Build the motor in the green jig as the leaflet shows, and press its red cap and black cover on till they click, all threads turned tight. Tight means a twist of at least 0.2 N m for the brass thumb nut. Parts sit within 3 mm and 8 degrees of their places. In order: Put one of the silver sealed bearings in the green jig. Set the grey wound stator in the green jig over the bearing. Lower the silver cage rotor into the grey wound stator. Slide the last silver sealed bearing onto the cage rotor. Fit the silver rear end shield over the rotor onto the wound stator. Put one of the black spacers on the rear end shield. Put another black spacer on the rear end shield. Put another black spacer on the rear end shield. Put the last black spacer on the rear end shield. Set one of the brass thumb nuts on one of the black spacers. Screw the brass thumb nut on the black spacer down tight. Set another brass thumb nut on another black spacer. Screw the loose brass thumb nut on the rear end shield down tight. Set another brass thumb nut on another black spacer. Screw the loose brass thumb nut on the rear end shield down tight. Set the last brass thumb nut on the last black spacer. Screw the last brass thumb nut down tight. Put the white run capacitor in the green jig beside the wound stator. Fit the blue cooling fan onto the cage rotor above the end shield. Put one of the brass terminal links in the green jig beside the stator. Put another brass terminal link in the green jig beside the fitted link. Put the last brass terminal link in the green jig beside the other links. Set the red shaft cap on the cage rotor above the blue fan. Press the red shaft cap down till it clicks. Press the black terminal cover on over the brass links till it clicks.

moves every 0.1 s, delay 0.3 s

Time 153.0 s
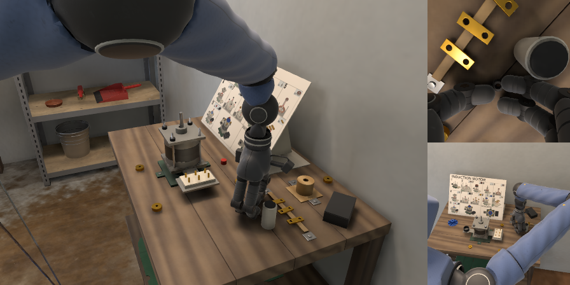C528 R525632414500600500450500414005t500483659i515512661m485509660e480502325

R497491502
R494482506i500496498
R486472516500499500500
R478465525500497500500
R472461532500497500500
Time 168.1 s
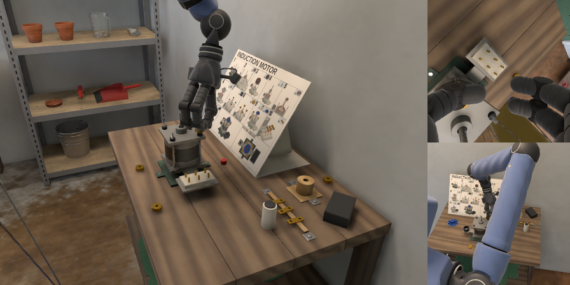C528 R490593441484591462465458416029t500472659i515523660m485523660e463454389

R485502517t500499501
R496502520t500498501
R505502519
R514502513
R518503503t500495502
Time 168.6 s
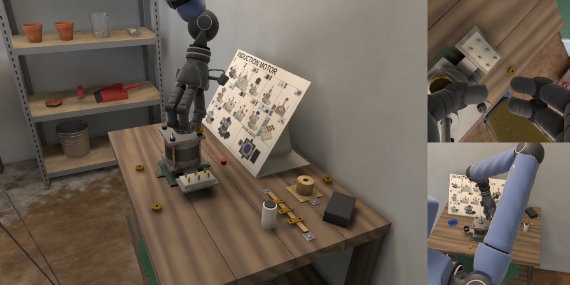C528 R482593440484591461465458417025t500476658i515523660m485523660e463454387

R516503493t500494502e502504506
R511503485t500494503e502501499
R501502481t500494503
R492502482
R484503488
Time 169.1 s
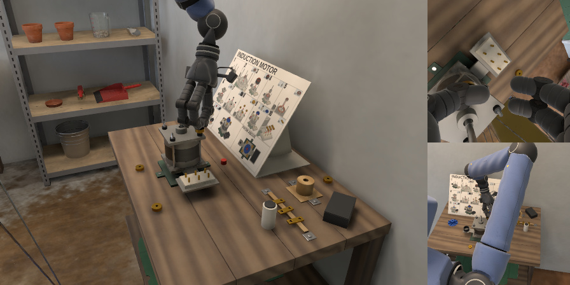C528 R489593445483591461466458416024t500477658i515523660m485523660e463455392

R478503497t500500501
R479503508
R485503517t500499500
R495503521
R506503520t500495501
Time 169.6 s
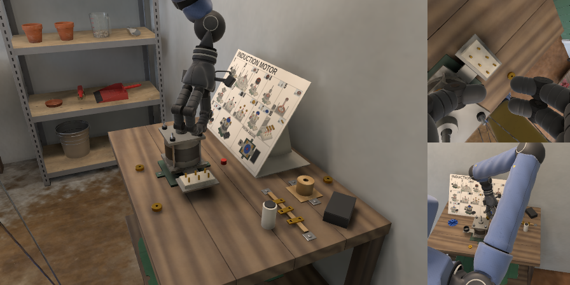C528 R486593437484591462464458416027t500474660i515523660m485523660e463453385

R515504513t500492503
R519504503
R517504491t500492503
R511505484t500492503
R501504481t500492503e501502496
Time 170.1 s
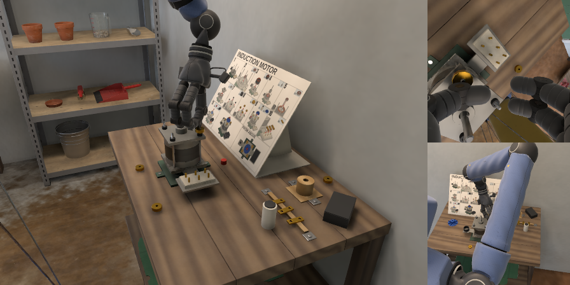C528 R485593446484591461466458416022t500478657i515523660m485523660e464455392

R491504482e500500495
R482504488t500496503
R477504497t500499502
R478504508t500499502
R484504517
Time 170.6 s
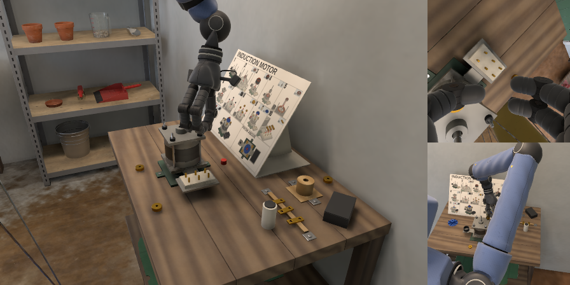C528 R490594439484591462465459416030t500471659i515523660m485523660e464454387

R494504522
R504503521
R513501514
R517499507500499500500t500490504
R513496506506500498500t500490504e507506484
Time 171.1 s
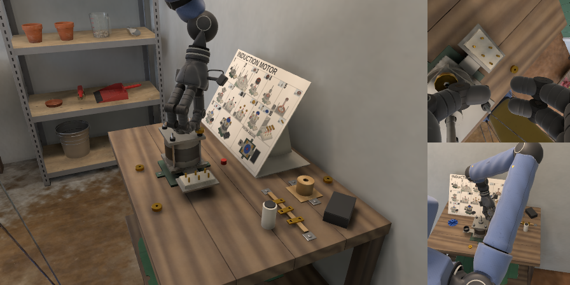C528 R483594442484591462464458417021t500480657i515523660m485523660e464454388

R510494508513495495500t500494502e508503461
R513497512522480494500t500500499
R514502515526466494500t500505498e507507434
R501507512522460497500t500506498e512520440
R489509509514462500500e515527454
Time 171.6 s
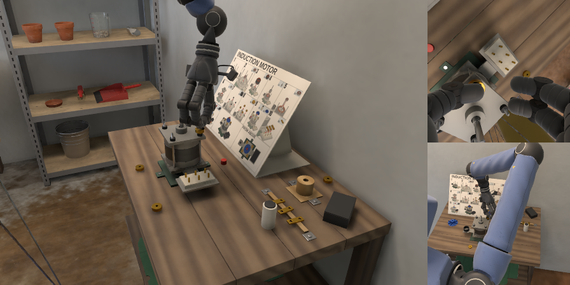C528 R490593448488595470467468411032t500469661i515523660m485523660e465456383

R490509506507477500500t500502499e514525473
R495507503e510519487
R498503501e506511494
hold
hold
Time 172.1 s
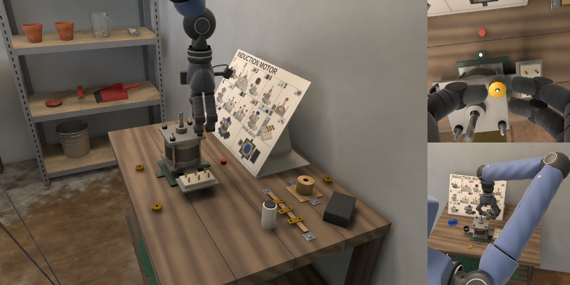C528 R491597454500600499525499403026t500475659i515523660m485523660e471464358

hold
Rt500505500i500495500m500495500
R499500500
R499501500i500495500m500495500
R499501499t500499500i500495500m500495500
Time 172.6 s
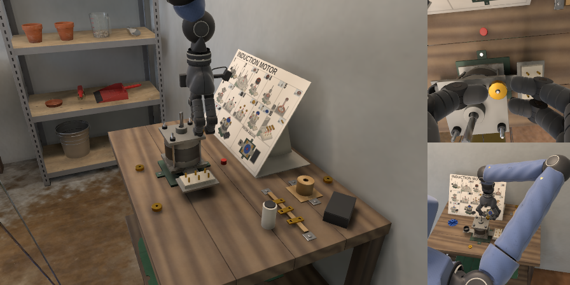C528 R491598454500600500525500403026t500475659i515523660m485523660e472466356

Ri500495500m500495500
R499500499500503500500i500495500m500495500
R499500500500518500500i500495500m500495500
R499500501500534500500i500495500m500499500
R499500501499541500500i500495500m500500499e506512497
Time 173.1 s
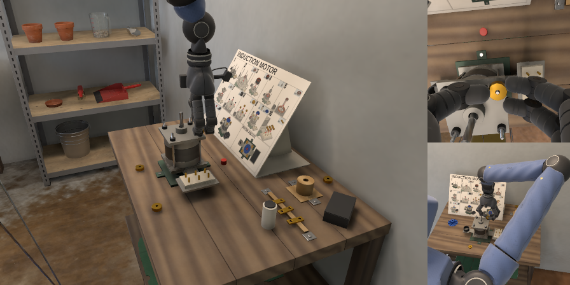C528 R491598454500600500525500403016t500477659i515516660m485516660e472466356

R498500501499542500500i500495500
R498500502499543499500t500509496i500497498m500492496e506511497
R498500502500543499500t500516492i500494495m500486493
R497500502500543500500t500519489i500490493m500480489
R497500501500540500500t500518490e505511498
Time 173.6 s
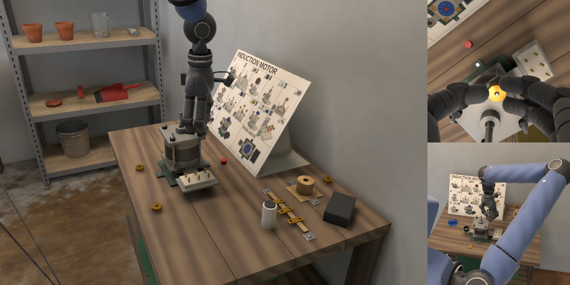C528 R492598453499600500467500405013t500476659i515509660m485516661e474471354

R498500502500524500500t500519490i500489493m500477488
R498500502499509500500i500493496
hold
hold
R498500502t500514492i500495497m500481490
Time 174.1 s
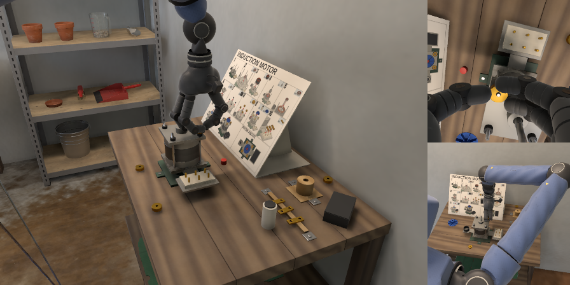C528 R492598453500600501414500448009t500479658i515505658m485518662e476475352

R498499502t500505497i500498499m500493497
R498498502t500499500i500501500m500501500
R499498503500497499500t500497500i500502500m500502500
R499498503500482499500t500496500i500504500m500504500
R498498503500466500500t500495500i500505500m500504500
R497498502500459500500t500495500i500516500m500506499e496491504
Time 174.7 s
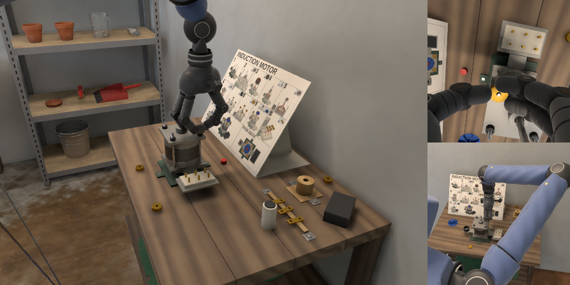C528 R492598453499600500414499450009t500480659i515504658m485518662e476475352

R497498502500458500500t500498500i500519501m500503498
R497498502500458500500i500519501m500501498
R498499500500457500500t500501500i500508501e496492503
R499499500500458500500i500500501
R499498500500462500500t500501500i500496501
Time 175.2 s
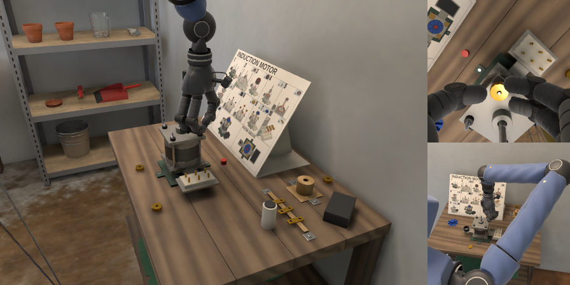C528 R492598454500600500456500410026t500474659i515519659m485524661e474471354

R498499501500476500500e498495502
R499499501500492500500i500498500
hold
hold
R498499500t500503500i500496500m500496500
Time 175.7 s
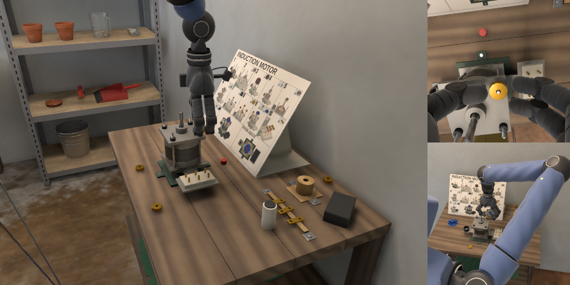C528 R491598454500600500524500403027t500475659i515524660m485524660e472466356

R498500499t500504500i500495500m500495500
Rt500504500i500495500m500495500
R499500500t500500499i500495500m500495500
Rt500498500i500495500m500495500
R499500500500503500500i500495500m500495500
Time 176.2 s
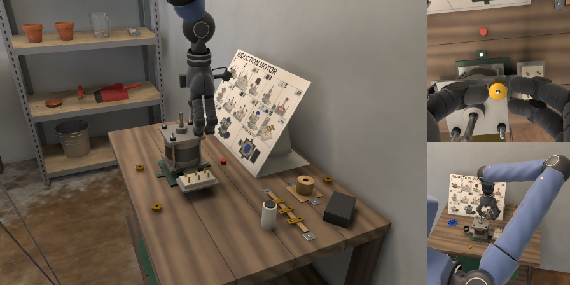C528 R491598454500600500525500403022t500477659i515521660m485521660e472466356

R499499500500517500500i500495500m500495500
R499499501500532500500i500495500m500495500e505510496
R499499501500539500500i500495500m500499500
R498499502500541499500i500495500
R498499502499541499500t500506498i500498498m500495497e506511497
